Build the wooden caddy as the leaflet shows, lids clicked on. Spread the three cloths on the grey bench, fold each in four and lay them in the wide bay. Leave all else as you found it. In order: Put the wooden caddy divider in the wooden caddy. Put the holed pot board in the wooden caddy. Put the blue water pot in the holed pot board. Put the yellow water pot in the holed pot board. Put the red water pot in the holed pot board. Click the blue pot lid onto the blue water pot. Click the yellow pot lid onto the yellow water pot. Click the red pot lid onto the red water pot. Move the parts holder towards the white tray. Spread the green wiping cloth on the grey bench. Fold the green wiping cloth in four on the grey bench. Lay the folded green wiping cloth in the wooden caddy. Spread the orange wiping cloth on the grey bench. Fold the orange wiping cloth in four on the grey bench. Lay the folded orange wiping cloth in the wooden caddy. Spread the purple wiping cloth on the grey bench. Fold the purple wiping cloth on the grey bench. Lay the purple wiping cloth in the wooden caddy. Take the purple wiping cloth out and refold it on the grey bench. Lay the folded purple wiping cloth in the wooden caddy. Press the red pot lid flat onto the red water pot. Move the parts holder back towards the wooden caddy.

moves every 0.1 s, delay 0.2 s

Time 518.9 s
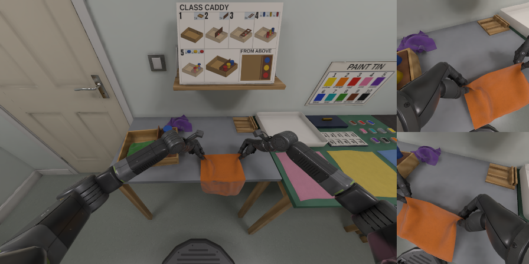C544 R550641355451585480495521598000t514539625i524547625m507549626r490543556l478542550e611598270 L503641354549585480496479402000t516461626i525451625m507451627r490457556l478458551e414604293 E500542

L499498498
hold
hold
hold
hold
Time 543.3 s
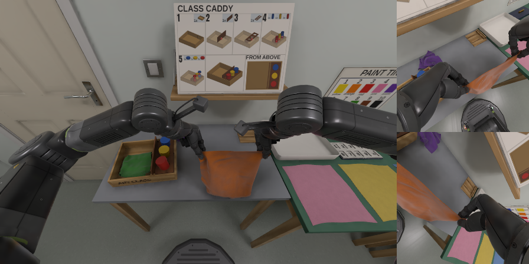C544 R551590320522595480499521598000t514539625i524547625m507549626r490543556l478542550e616552286 L500590320538586467482472406000t516461626i525451625m507451627r490457556l478458551e403571305 E500542

R490502507 L491502507
R491502506 L491502507
R492502506 L491502506
R492502505 L492502505
R493501505 L493501505
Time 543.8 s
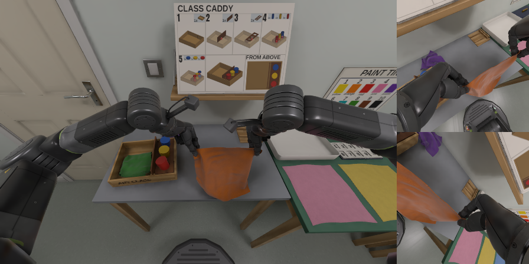C544 R546592325522595480499521598000t514539625i524547625m507549626r490543556l478542550e612553291 L495592325538586467482472406000t516461626i525451625m507451627r490457556l478458551e399572303 E500542

R494501505 L494501505
R494501504 L494501504
R495501503 L495501503
hold
R499499500 L499500500
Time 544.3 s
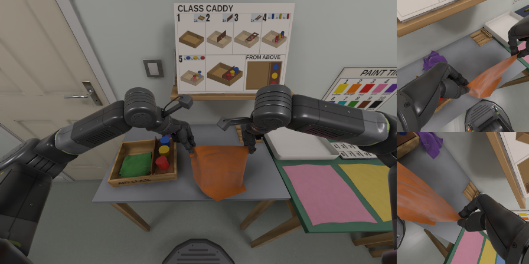C544 R543594328522595480499521598000t514539625i524547625m507549626r490543556l478542550e608553294 L492593328538586467481472406000t516461626i525451625m507451627r490457556l478458551e397573301 E500542

hold
hold
hold
hold
hold
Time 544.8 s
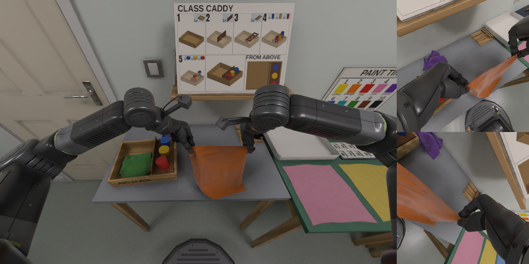C544 R542594328522595480499521598000t514539625i524547625m507549626r490543556l478542550e608554295 L491593328538586467481472406000t516461626i525451625m507451627r490457556l478458551e396573300 E500542

hold
R501499498 L501499498
hold
hold
hold
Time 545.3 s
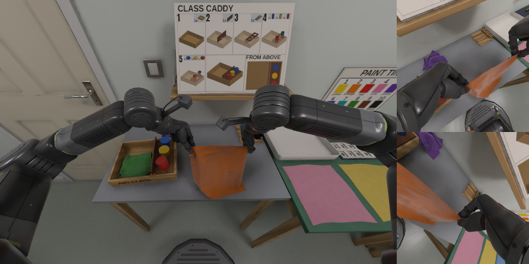C544 R543594328522595480499521598000t514539625i524547625m507549626r490543556l478542550e608554294 L491593328538586467482472406000t516461626i525451625m507451627r490457556l478458551e397573300 E500542

R499499499500500499500
hold
hold
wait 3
R502498499500500501500 L501496499501500501500
R504498500500500502500 L503494498501499502500
